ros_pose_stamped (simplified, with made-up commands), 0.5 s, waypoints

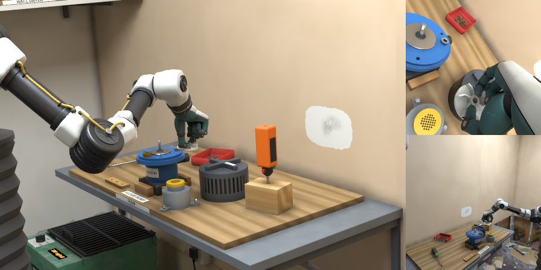R 484 -427 176, 0 1 -100, 100 1 0, 7, tips 18 31 107, 18 61 108, 7 45 63, -10 42 56, -22 42 51. Base. Camera -1112 -1277 640, 87 44 -23, 43 -90 -7
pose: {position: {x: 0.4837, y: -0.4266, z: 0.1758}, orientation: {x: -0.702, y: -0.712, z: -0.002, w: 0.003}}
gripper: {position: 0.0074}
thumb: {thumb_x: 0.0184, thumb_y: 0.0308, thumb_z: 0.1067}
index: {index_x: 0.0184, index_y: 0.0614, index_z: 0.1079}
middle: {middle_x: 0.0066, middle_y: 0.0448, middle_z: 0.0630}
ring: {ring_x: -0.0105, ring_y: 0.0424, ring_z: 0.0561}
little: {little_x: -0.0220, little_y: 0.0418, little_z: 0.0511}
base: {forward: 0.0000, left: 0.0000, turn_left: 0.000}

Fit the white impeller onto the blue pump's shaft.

pose: {position: {x: 0.5515, y: -0.3149, z: 0.2003}, orientation: {x: -0.667, y: -0.745, z: 0.000, w: -0.001}}
gripper: {position: 0.0000}
thumb: {thumb_x: 0.0164, thumb_y: 0.0367, thumb_z: 0.1037}
index: {index_x: 0.0198, index_y: 0.0535, index_z: 0.1031}
middle: {middle_x: 0.0066, middle_y: 0.0449, middle_z: 0.0630}
ring: {ring_x: -0.0107, ring_y: 0.0427, ring_z: 0.0558}
little: {little_x: -0.0213, little_y: 0.0410, little_z: 0.0516}
